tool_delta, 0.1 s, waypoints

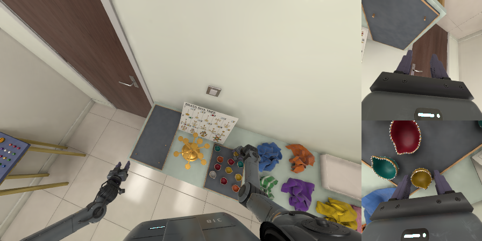R 470 1039 104, 0 100 0, -63 0 77, 60. L -370 839 20, -7 74 67, -100 0 -10, 47. Base. Head -6 69. Camera 1078, 0 93 36, 100 0 0

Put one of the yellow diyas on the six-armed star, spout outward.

R501500500500500500460 L500500499500501500500 B500500500 E501500
